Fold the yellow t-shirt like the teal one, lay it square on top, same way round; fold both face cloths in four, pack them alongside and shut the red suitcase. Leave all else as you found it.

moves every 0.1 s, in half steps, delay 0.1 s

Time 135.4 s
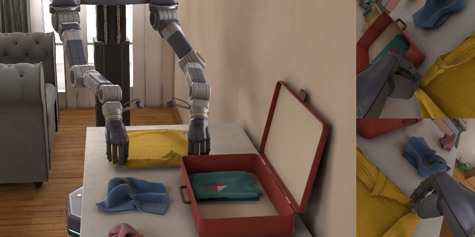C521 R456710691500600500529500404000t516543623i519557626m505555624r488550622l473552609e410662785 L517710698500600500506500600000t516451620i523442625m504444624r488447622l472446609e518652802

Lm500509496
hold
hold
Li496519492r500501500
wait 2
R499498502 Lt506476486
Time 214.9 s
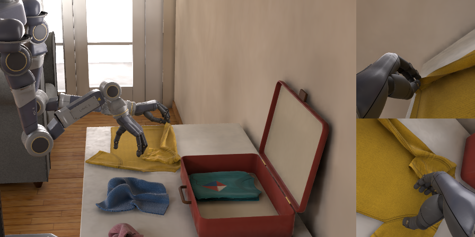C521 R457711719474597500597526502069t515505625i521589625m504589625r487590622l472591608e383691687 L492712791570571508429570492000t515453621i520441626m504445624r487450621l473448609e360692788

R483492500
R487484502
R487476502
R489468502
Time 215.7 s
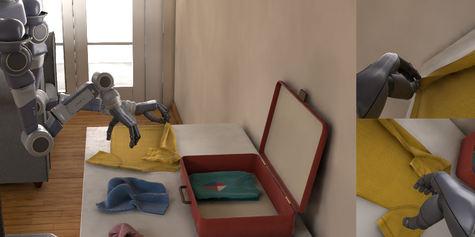C521 R452701720474597500597526502069t515505625i521589625m504589625r487590622l472591608e386690688 L492712791570571508429570492000t515453621i520441626m504445624r487450621l473448609e360692788

R497482501
R498490499
hold
hold
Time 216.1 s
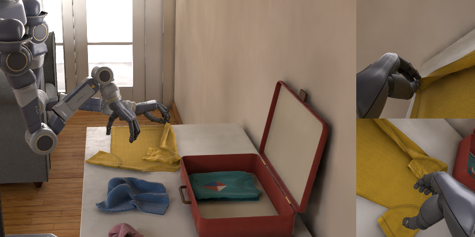C521 R452698720474597500597526502069t515505625i521589625m504589625r487590622l472591608e387690689 L492712791570571508429570492000t515453621i520441626m504445624r487450621l473448609e360692788

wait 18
Lm501509496
hold
Li499524490
hold
hold
hold
L494498500501500503500
L490498499500500506500
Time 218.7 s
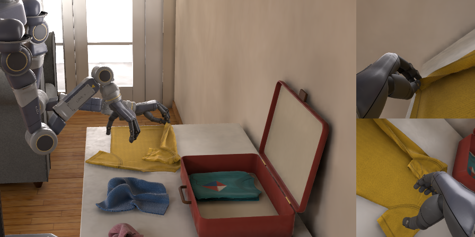C521 R452698720474597500597526502069t515505625i521589625m504589625r487590622l472591608e387690689 L492712791570571508429570492000t516453621i521442626m504446625r487450621l473448609e360692788

L490498499497500508500t503481491i498519492m500507497r500499500l500499500
L492498499498500506500t500498499i499508496m500500499r500494500l500495500
L494498498501500504500t500511503i500501499m500496501r500492500l499492500
L494496498501500504500t500513503i501500499m501495500r500492500l500492500
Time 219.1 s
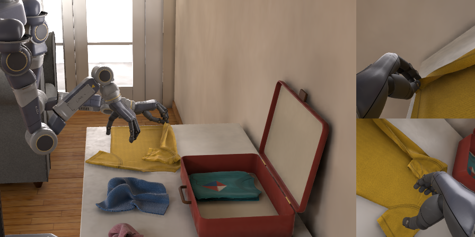C521 R452698720474597500597526502069t515505625i521589625m504589625r487590622l472591608e387690689 L490712791566575508426567492000t515453621i520441626m503444625r487447621l473446609e359692788

L496494501500500506500t500516503i501497499m501494500r500493500l500494500
Lt500510501m500496500l500495500
L496496501499500504500i500495500m500496500r500495500l500494500
L494496498498500506500t500503500i500495501m500496500r500495500l500494500
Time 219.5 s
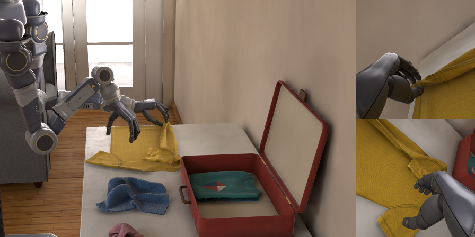C521 R452698720474597500597526502069t515505625i521589625m504589625r487590622l472591608e387690689 L490712791564577508424564492014t515469624i521440625m504439625r487439621l473438609e359692788

L494494498499500508500t500503500i500495500m500496500r500495500l500495500
L490492499499500508500t500503500i500496500m500496500r500496500l500496500
L482492498498500512500t500504500i500496500m500496500r500496500l500496500e496500505
L476490496499500515500t500504500i500496500m500496500r500496500l500496500
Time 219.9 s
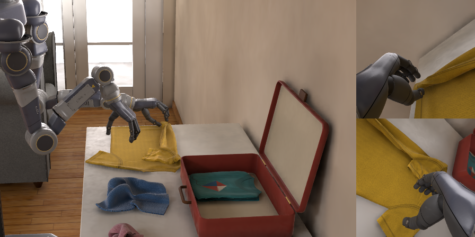C521 R452698720474597500597526502069t515505625i521589625m504589625r487590622l472591608e387690689 L488711790558581507420559491024t515473624i521434625m504434625r487433621l472431609e359692789

L473488497499500516500t500504500i500496500m500496500r500496500l500496500
L475488493498502518500t500504500i500496500m500496500r500496500l500496500
L484488497497500520500t500505500i500496500m500496500r500496500l500496500
L494488498497500520500i500496500m500496500r500496500l500496500
